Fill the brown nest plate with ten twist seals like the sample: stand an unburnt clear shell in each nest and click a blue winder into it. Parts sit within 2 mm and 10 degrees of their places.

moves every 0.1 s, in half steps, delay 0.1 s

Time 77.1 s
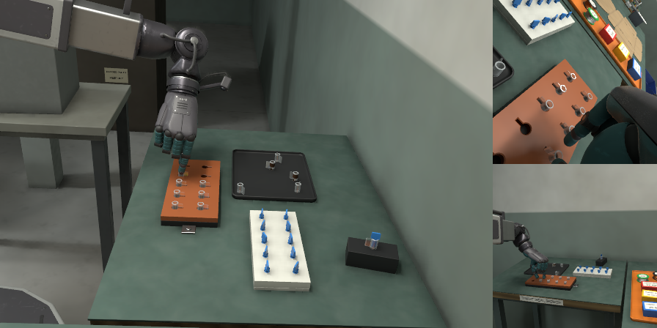C528 R476613460484599501509502400000t522531622i521564623m506529574r492526566l481529567e453557482

R591496481498522502500
R600504479498524502500
R592512479498522502500
R568514485498518502500
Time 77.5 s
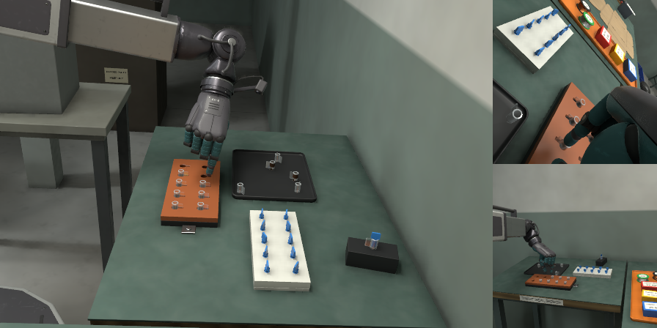C528 R492612456483598501494500400000t522531622i521564623m506529574r492526566l481529567e474557480

R543514490498510500500
R519508496
R506502499500502500500
R500500500
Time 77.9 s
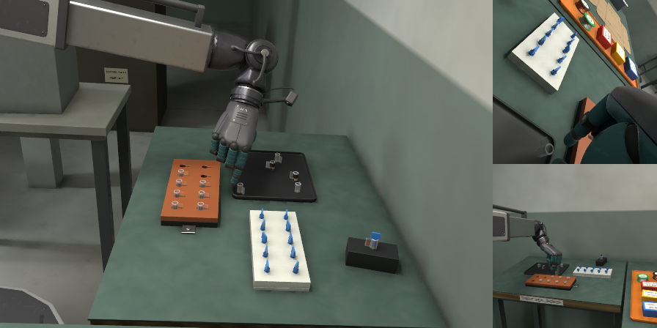C528 R503615454482598502486499401000t522531622i521564623m506529574r492526566l481529567e487560478

hold
R502502498
R509510498500498498500
R515520497
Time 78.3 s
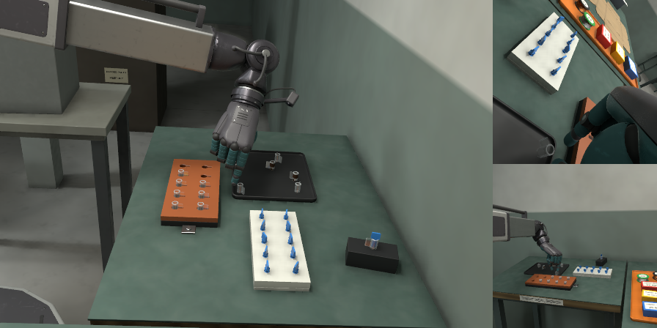C528 R503615454482598502485499401000t522531622i521564623m506529574r492526566l481529567e487560478

R513520496
R509516498
hold
R502502500
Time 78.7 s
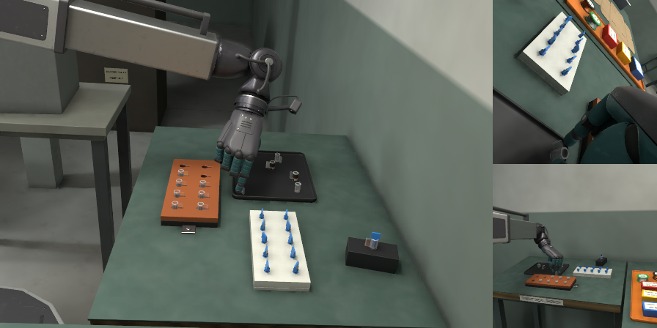C528 R505619454483598502486499401000t522531622i521564623m506529574r492526566l481529567e489563478

hold
hold
Rt500505500i500495499
Ri500494499
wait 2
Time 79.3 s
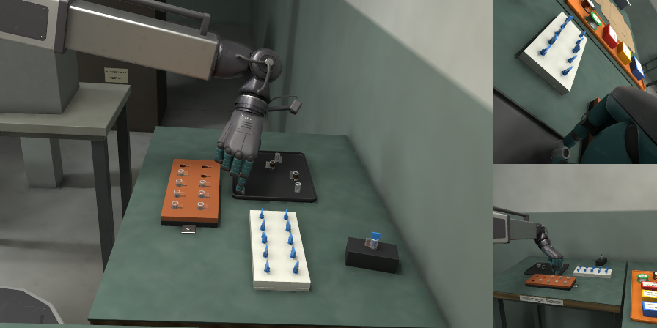C528 R505619454483598502486499401000t522535622i521561622m506529574r492526566l481529567e489564478

Rt499503500i500495499
Rt499505500i500494499
Rt499506499
Rt501507498
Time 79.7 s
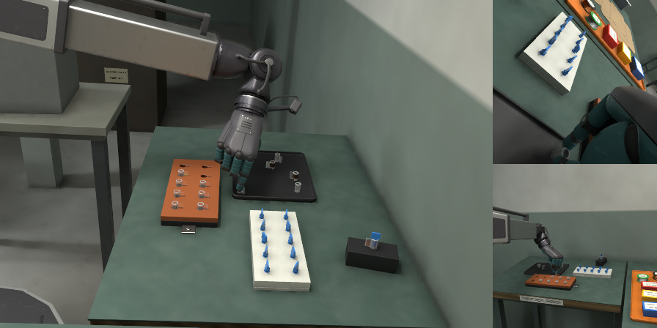C528 R505619454483598502486499401000t521535623i521558622m506529574r492526566l481529567e489564478

Rt502507497
Rt502506498i499496499
hold
hold
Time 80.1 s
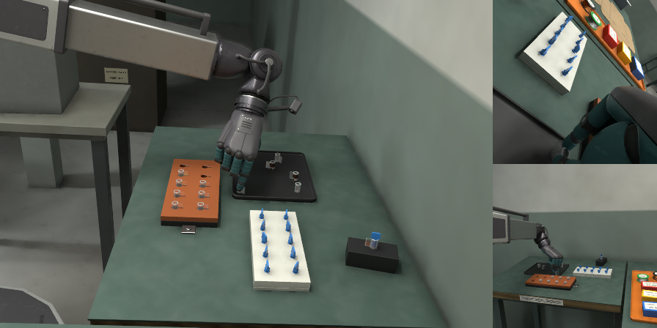C528 R505619454483598502486499401000t522536623i521558622m506529574r492526566l481529567e489564478

R500492500
R500482500
R500472498
R500466498500498500500
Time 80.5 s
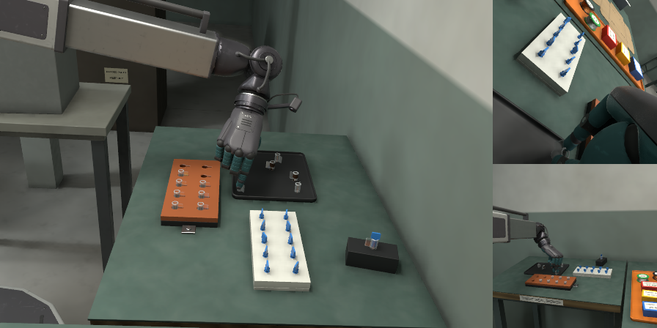C528 R505617454483598502486499401000t522535623i521558622m506529574r492526566l481529567e489562478

R496466501498492500500
R489470506496484497500
R478480510493468495500
R467492512492454490500
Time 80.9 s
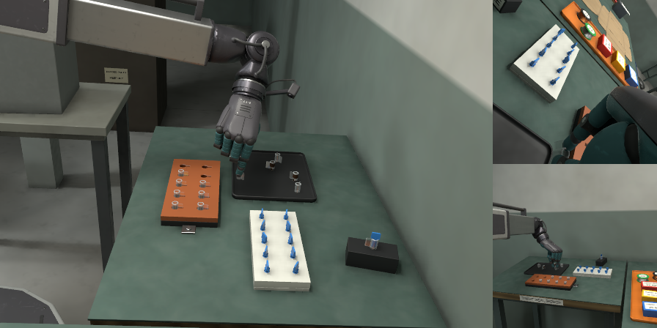C528 R504610454484599500492498400000t522535623i521558622m506529574r492526566l481529567e486556479

R458498514490444488500
R454498516491440486500
R452502515493438484500
R453508513495438483500
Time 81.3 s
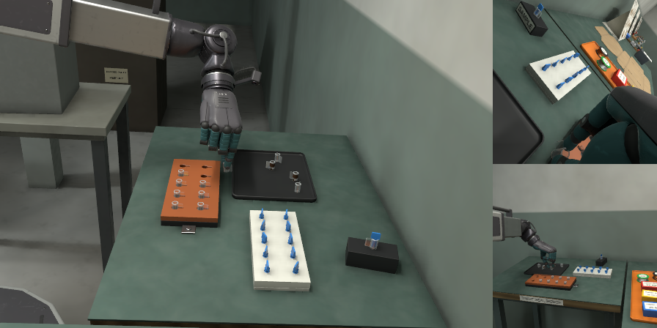C528 R496609457494599489529491405000t522535623i521558622m506529574r492526566l481529567e463556483

R459512512497444483500
R464518509499452485500
R475516505500466490500
R485510503499478494500
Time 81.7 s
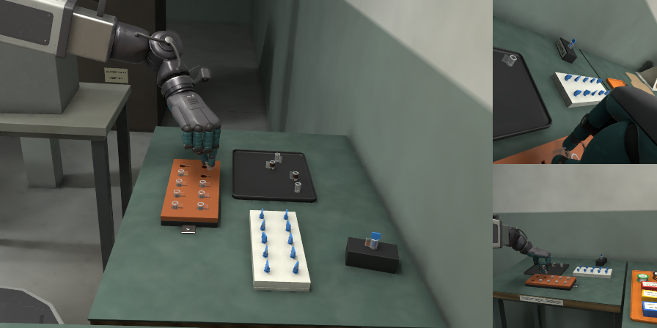C528 R488611459510599486564483425000t522536623i521558622m506529574r492526566l481529567e438560480

R496506501
hold
R502502498502500500500
hold
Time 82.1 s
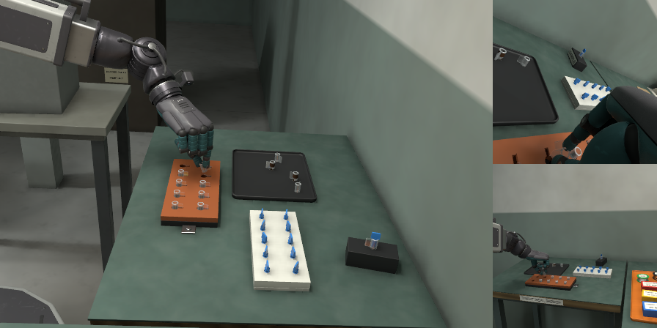C528 R486612460514598487570481432000t522536623i521558622m506529574r492526566l481529567e433561478

hold
R502506498503492507500
R505512497506484511500
R505514497506488509500
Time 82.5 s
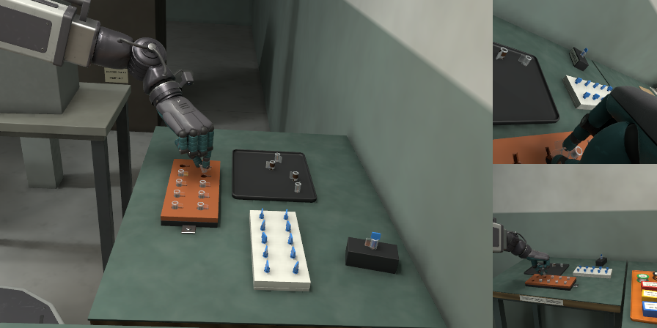C528 R486613460512599488572483433000t522536623i521558622m506529574r492526566l481529567e433561477

R502510498503496505500
R502506498500500508500
R502502498499500516500
R507504497499500524500
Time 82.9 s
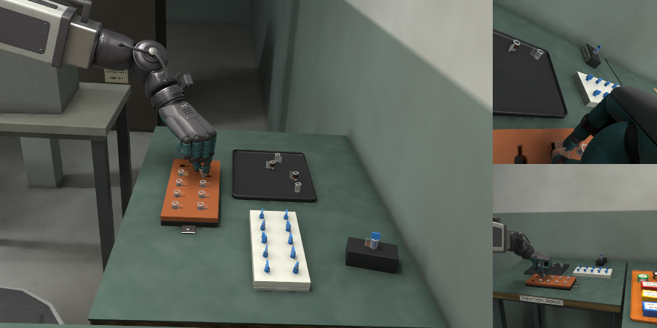C528 R486615459507599492577489437000t522536623i521558622m506529574r492526566l481529567e435561474

R510506500501500527500
R508504502500500518500
hold
hold
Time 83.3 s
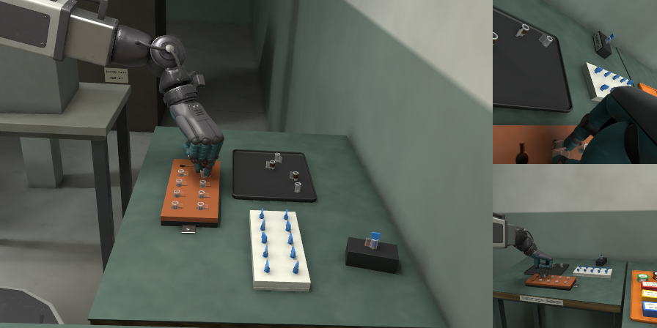C528 R486616459491599492577502437000t522536623i521558622m506529574r492526566l481529567e443559475

hold
R504502499499500506500
R508504500500500512500
R506504499500500510500
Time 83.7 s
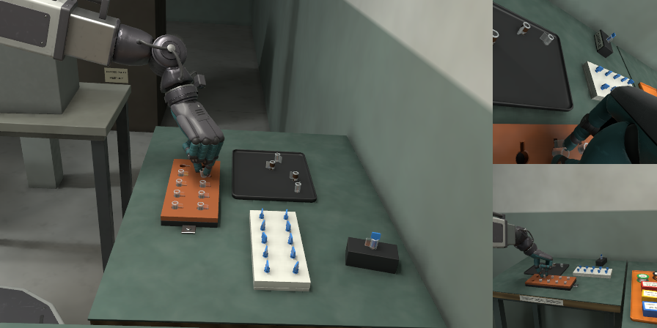C528 R486616459489599491577503437000t522536623i521558622m506529574r492526566l481529567e444559475

R504502501
hold
hold
Rt501493500i500503501
Rt503492500
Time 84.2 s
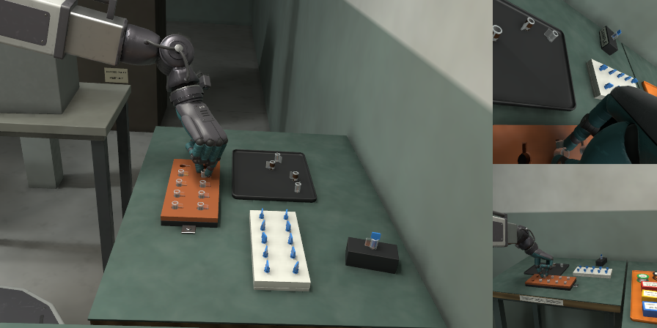C528 R487616460485598491577506437000t522536623i521558622m506529574r492526566l481529567e447559475

Rt504493499i499503501
Rt501495499i500503500
Rt498501500i500503501
Rt496503500i501503501
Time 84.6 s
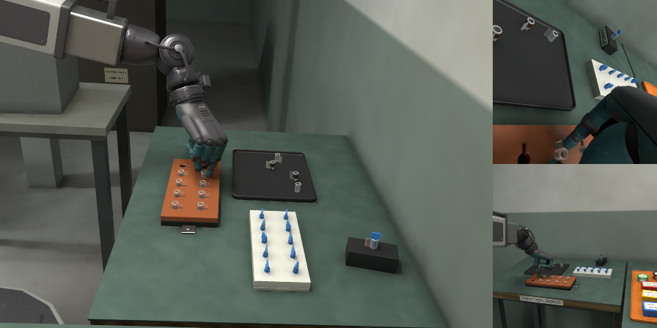C528 R487616460485598491577506437002t525528622i520561622m506529574r492526566l481529567e447559475

hold
hold
Rt499501500
hold
hold
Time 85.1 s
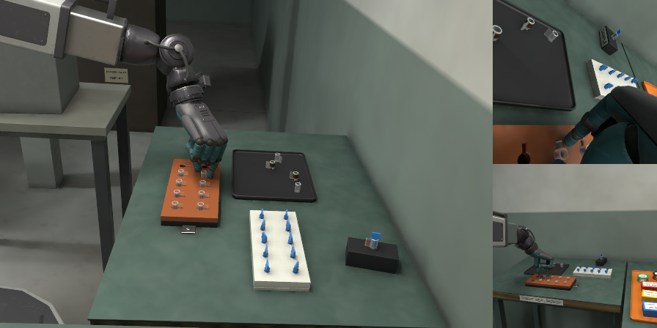C528 R487616460485598491577506437000t521531622i521564623m506529574r492526566l481529567e447559475

R500490498
R502480498
R513480498500498500500
R529484498498494500500
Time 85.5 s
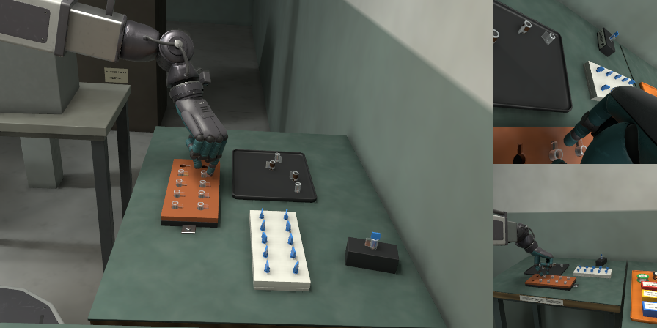C528 R487614459485598491577506437000t521531622i521564623m506529574r492526566l481529567e447557475

R556488495498490500500
R581492491498484498500
R598494489496482497500
R606496488497480495500
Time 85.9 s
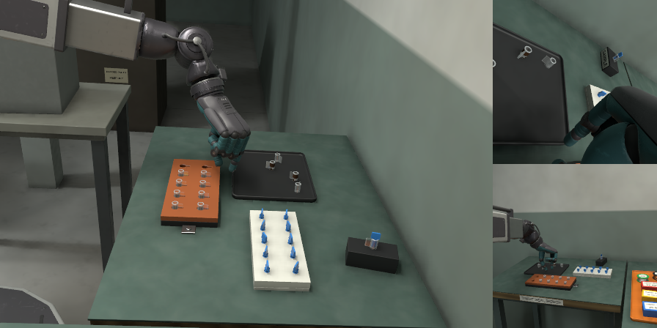C528 R500611458486598489583505444000t521531622i521564623m506529574r492526566l481529567e456555474

R608500489497478495500
R606504488497478495500
R598510489499480496500
R583516490499484496500
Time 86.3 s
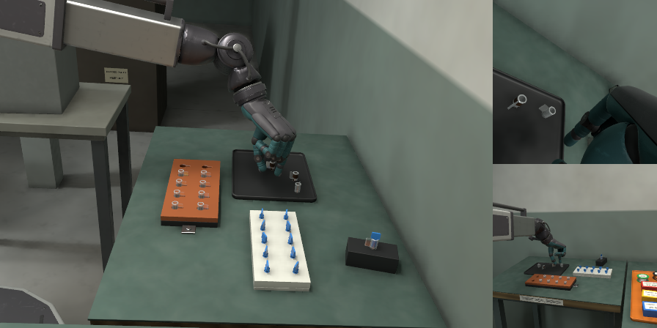C528 R523611455490598484590502457000t521531622i521564623m506529574r492526566l481529567e474556470

R558516493499488496500
R537514497499492496500
R516508499
hold
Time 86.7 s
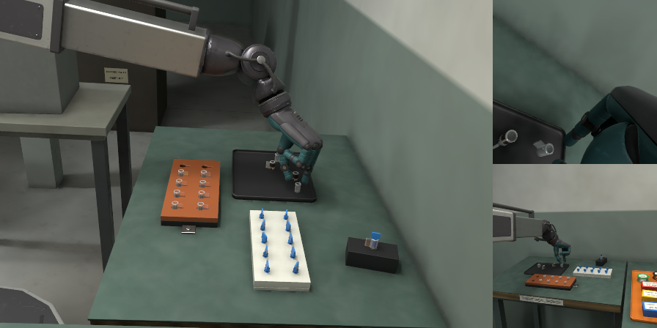C528 R534614454493598483593500464000t521531622i521564623m506529574r492526566l481529567e485559468

hold
R503510507
R506520513
R506522511
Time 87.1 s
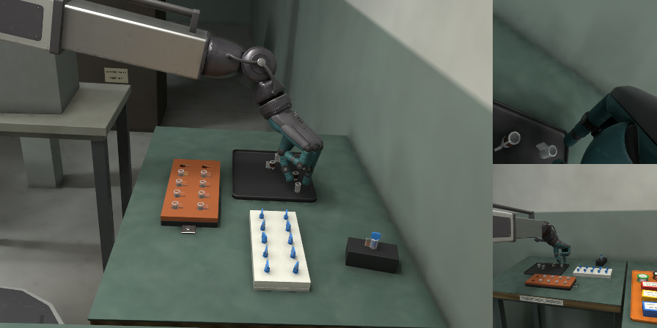C528 R534616455494598483593500464000t521531622i521564623m506529574r492526566l481529567e486560468

R505516507
R502508502
R500504500
hold
